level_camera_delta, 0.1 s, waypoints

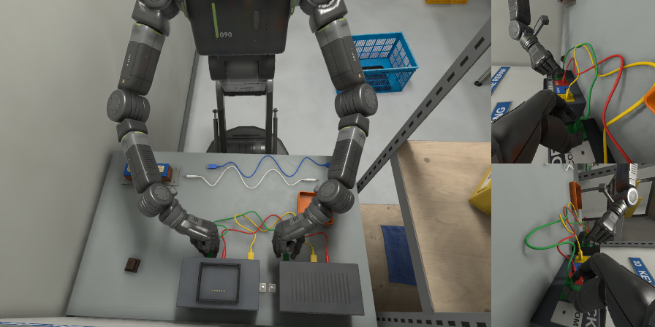R -127 840 147, 13 71 -69, 99 -6 12, 0, tips 20 40 122, 16 63 126, 6 46 63, -10 44 55, -22 42 50. L 92 837 145, -9 71 -70, 100 6 -7, 14, tips 15 -26 125, 15 -67 126, 6 -44 74, -10 -40 66, -21 -39 59. Base. Camera 901, -2 89 46, 100 3 0

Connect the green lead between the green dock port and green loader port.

R494500488499503500500t501533482i508455473m500500500r500499501l500500500 L500502498500500500501t500500500i500500500m501500499r500500500l500500500 B500500500
